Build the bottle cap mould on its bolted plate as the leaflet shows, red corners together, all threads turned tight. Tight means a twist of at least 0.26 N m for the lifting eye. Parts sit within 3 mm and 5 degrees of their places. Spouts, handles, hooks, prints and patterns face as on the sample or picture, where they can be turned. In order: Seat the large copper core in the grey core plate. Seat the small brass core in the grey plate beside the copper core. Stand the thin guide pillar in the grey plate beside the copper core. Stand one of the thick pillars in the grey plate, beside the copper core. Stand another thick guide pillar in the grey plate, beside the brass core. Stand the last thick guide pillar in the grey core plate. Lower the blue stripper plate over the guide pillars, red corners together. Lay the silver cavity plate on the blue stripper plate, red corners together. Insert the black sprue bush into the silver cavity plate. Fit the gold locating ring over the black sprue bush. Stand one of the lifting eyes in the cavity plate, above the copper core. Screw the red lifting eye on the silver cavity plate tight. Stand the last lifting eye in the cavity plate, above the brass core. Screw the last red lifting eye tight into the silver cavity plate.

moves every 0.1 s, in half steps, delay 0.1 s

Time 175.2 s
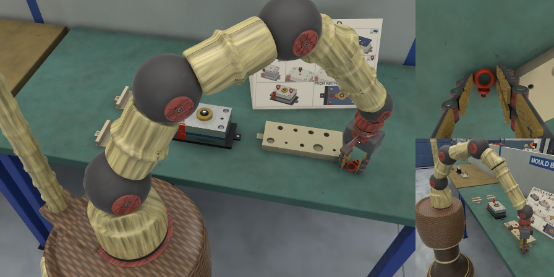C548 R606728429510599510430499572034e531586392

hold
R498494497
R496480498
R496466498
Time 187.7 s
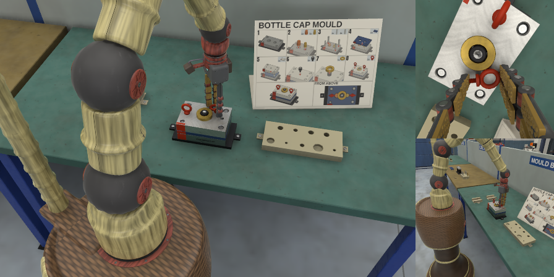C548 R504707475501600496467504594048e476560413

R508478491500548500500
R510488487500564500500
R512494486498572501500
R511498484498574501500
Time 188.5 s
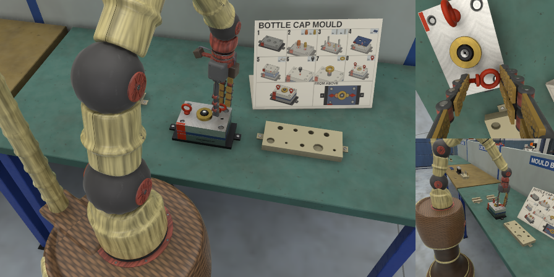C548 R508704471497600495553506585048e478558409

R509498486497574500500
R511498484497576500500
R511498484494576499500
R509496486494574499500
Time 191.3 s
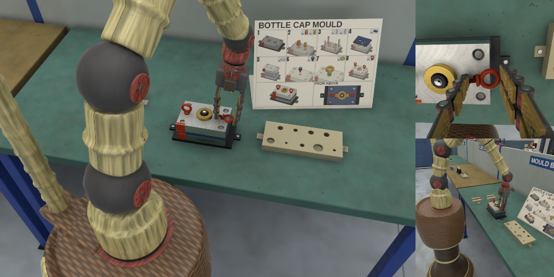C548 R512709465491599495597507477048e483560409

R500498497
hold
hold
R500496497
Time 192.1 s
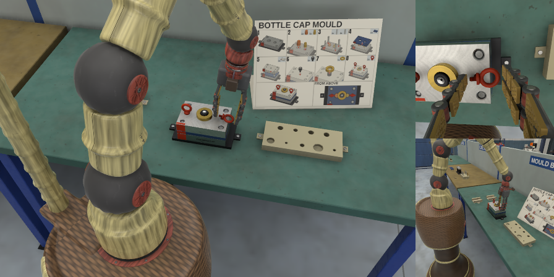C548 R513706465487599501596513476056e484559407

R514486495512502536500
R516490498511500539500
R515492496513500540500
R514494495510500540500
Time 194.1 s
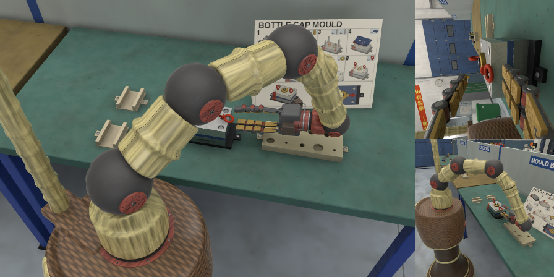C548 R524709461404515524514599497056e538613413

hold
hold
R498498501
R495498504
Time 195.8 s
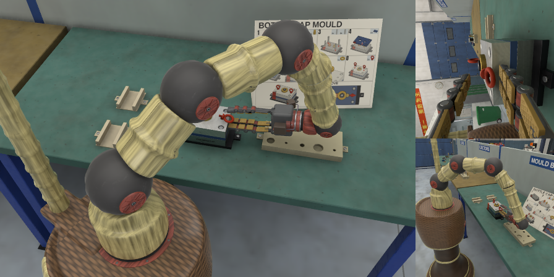C548 R518710463404515525515599496046e536611414

hold
R497496500500500500460
R497496500500500500460
R497498500500500500460
hold
R499498498500500500460
R499496498499500498464
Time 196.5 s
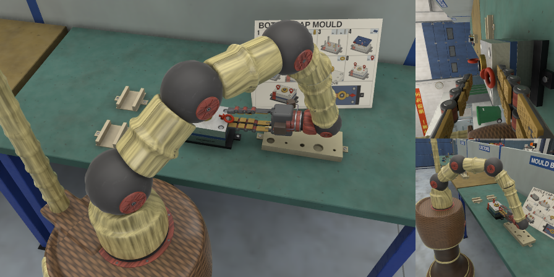C548 R518710463404515525514599496036e536611414

hold
R496496498500500500500
hold
hold
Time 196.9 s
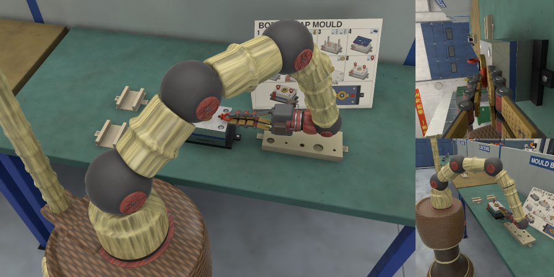C548 R518710463405516525515599495008e536611414

hold
hold
hold
hold
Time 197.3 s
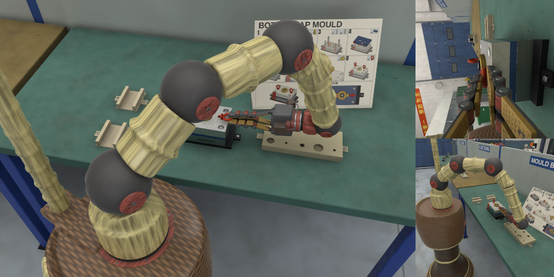C548 R518710462404515525515599495007e536611414

hold
hold
R499496498
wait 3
R500482500501498492500
R503470500504498482500
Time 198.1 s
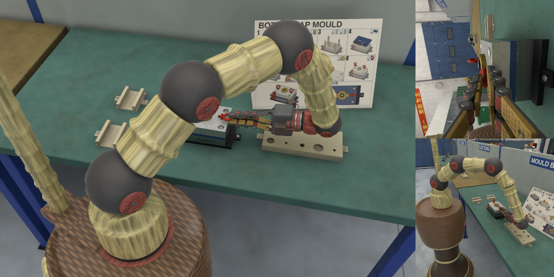C548 R518710462404516525515599495007e536611414

R501460502511496467500
R497464500516492458500
R496466501523488453500
R496472501523484453500
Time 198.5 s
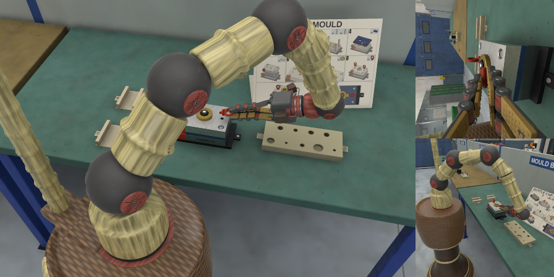C548 R519703463410536524538592505007e530596411

R496476501521482455500
R494478502521480455500
R493480500521476455500
R490482500519474456500
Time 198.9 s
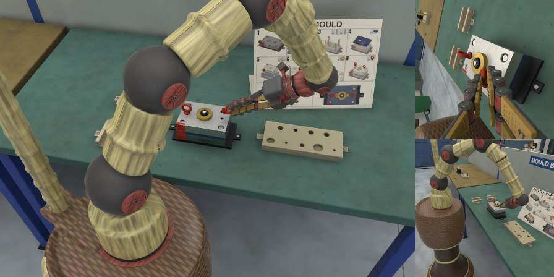C548 R518699463423560521563573525007e518580407

R487484500519472458500
R488486501517470460500
R488486501516468461500
R488488501516466461500
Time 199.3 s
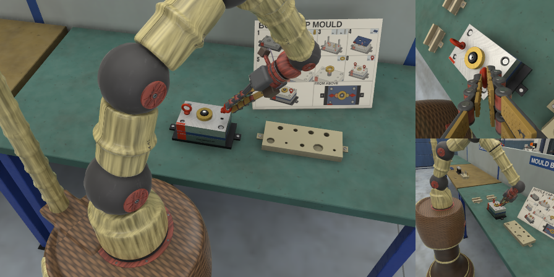C548 R516696464440579515574547547007e505568404

R487490500514464462500
R488492501511464462500
R488494501508462464500
R486498501507460465500
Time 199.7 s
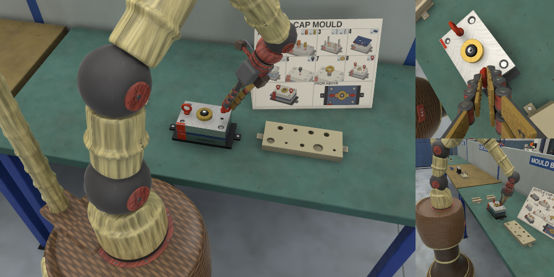C548 R514695464460591510569522569007e492560401

R486500501505460466500
R484502499505458466500
R486502501502458466500
R487504500499458468500
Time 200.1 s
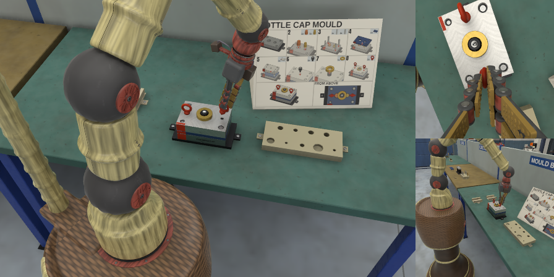C548 R511696465481598505548505587007e482556399

R487504500497462472500
R489502498496466478500
R494498499498480487500
hold
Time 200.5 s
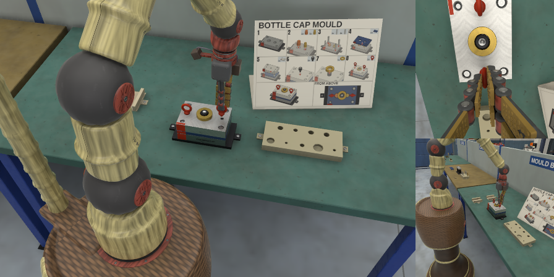C548 R508697466499600500525500597007e475554399

R502496496500500500500
hold
R499498496
R499504496500498500500
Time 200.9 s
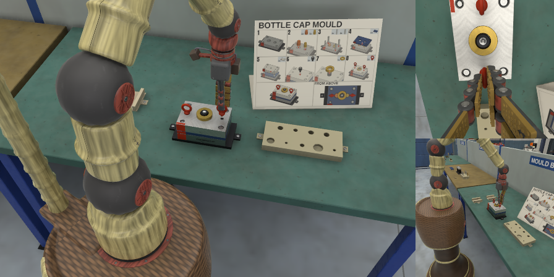C548 R508697466500600499524500597007e474554399

R501510494
R501512494
R502512496
R500510497
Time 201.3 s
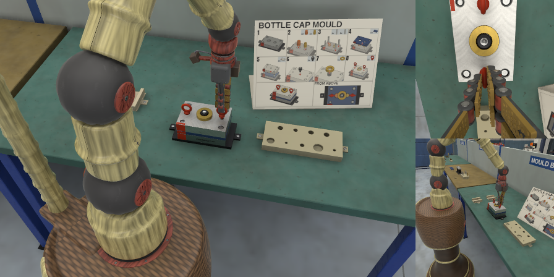C548 R508700465500600499523501597007e475555400

R500508497
hold
hold
R499500496500512500500
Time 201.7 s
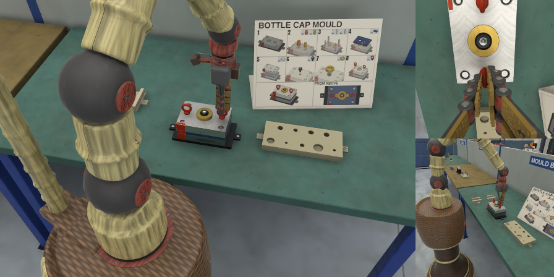C548 R508701466500600500523500597007e475556401

R501500494500530500500
R501500494500562500500
R501500494500588500500
R501500494500602500500
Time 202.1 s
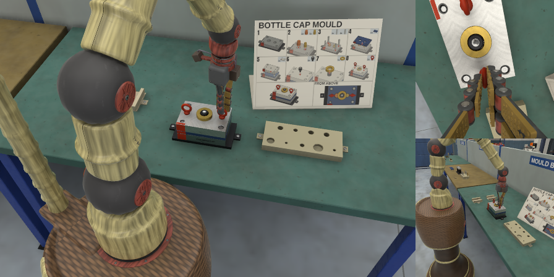C548 R509701466500600500550500586007e475556401

R499500496500604500500
R499500496499604498500
R499500496500604500500
R499500496500606500500
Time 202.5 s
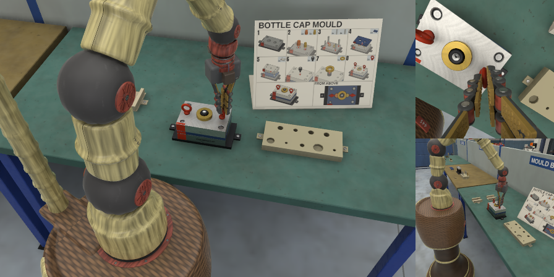C548 R509701466501600500592499540007e475556401

R499500496498598501500
R499500496500564500500
R499500496500528500500
hold
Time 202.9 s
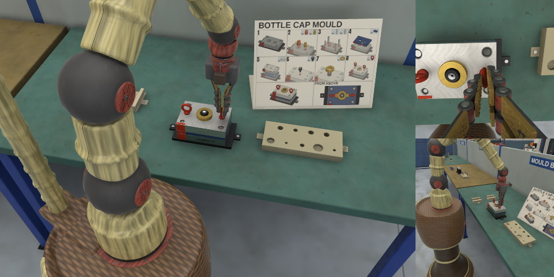C548 R508701466501600500597499476007e475556401

hold
R499500496498498501535
hold
R499500496500492500500
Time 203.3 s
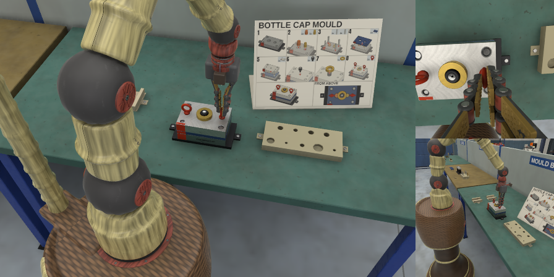C548 R509701466501600500597499476007e475556401

R499500496500480500500
R500496497500444500500
R500496497500408500500
R500498497501388502500
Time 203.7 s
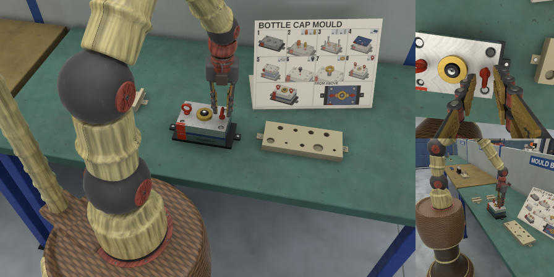C548 R508701465501600500600499503032e475556402

R502498496500382503500
R502498496500382500500
R500498497500382500500
R498498497500384500500
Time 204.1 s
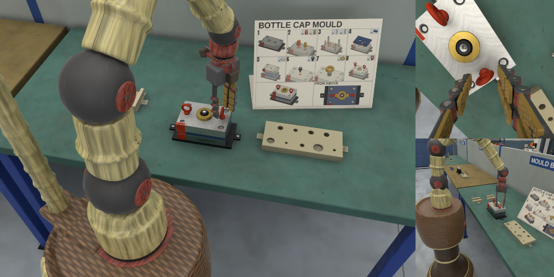C548 R509702465501600500565500576042e475556402

R500498497500384500500
R500498497500384500500
R500498497501382502500
R500498497501382502500
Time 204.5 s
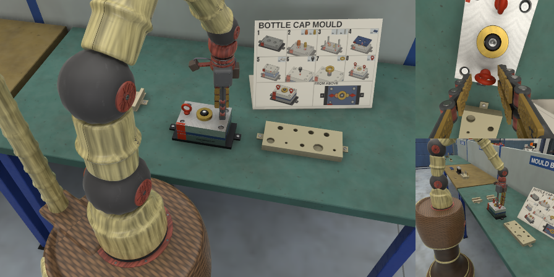C548 R508702465501600500488500599042e475556402

R502498496500384500500
R500498497500384500500
R500496497500384500500
R500498497500382500500
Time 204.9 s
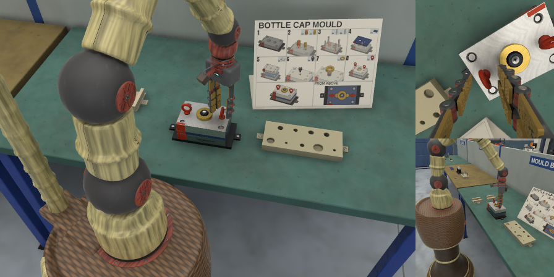C548 R508702465500600500419500558042e475556402

R500498497500382500500
R500498497500384500500
R500496497500384500500
R500498497501384502500
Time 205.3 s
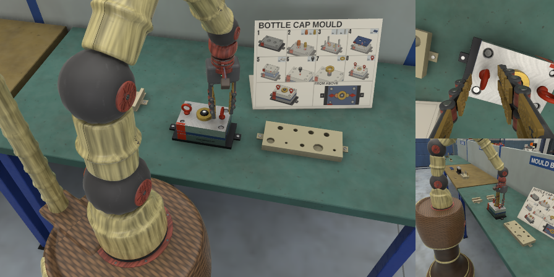C548 R508702465501600500402501479042e475556402

R500498497501382502500
R500498497500382500500
R500498497500384500500
R500498497500384500500
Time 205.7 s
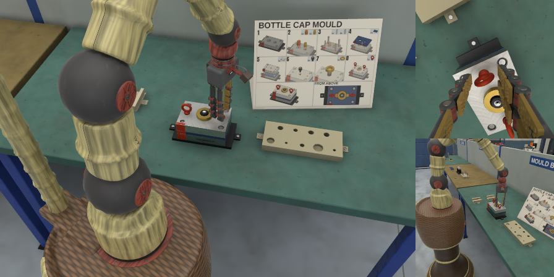C548 R508703465500600499450500414042e475556402

R500498497500384500500
R500498497501382502500
R500498497501382502500
R500498497501384502500
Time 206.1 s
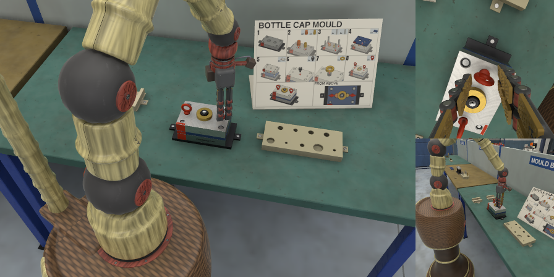C548 R508703465500600499520499402042e476556402

R500496497500392500500
R500496497500430500500
R500496497502470499500
hold
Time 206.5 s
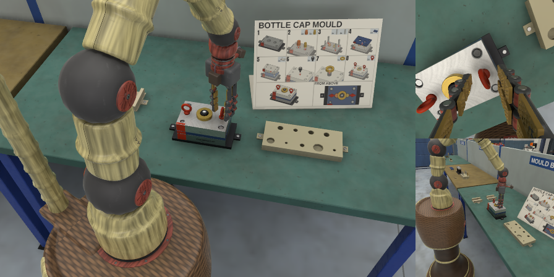C548 R508703465500600499579499438042e476557403

hold
hold
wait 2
R502498496
hold
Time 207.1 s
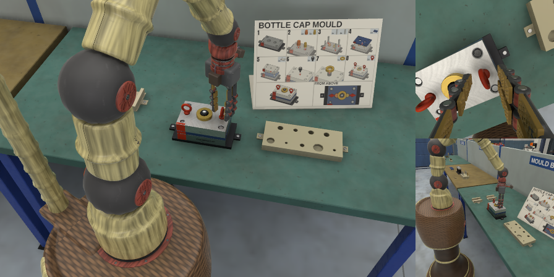C548 R508703465501600500580499440042e475556402

hold
hold
R500496497500502500460
R500496497500502500460
R500496497500502500460
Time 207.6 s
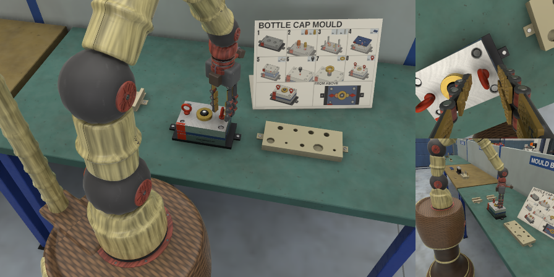C548 R509703465501600500580499440042e476556402

R500498497500502500500
R500498497500508500500
R500496497500520500461
R500496497500556500500
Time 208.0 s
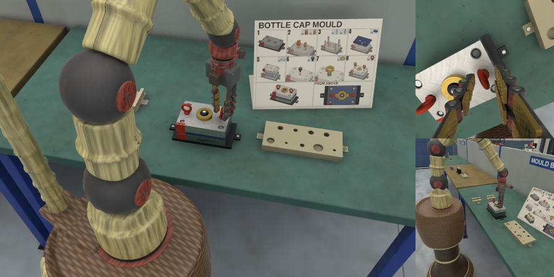C548 R509703465501600499577499436028e476557402

R500496497500592500500
R502498496500612500500
R504496495500618500500
R504496495502618499500
